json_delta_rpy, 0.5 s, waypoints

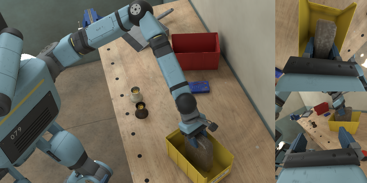R 603 -64 1144, -12 99 -7, 99 11 -10, 94. L 724 275 1040, 38 -15 -91, -39 -92 -1, 38. Camera 1020 -435 2202, -41 53 -75, 85 51 -10

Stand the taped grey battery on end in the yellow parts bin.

{"right": {"position": {"x": -0.5, "y": -0.3, "z": 0.6}}, "left": {"position": {"x": -0.2, "y": -0.1, "z": 0.1}, "rotation": {"roll": 0.0, "pitch": -0.5, "yaw": 0.1}, "grip": 0.74}}
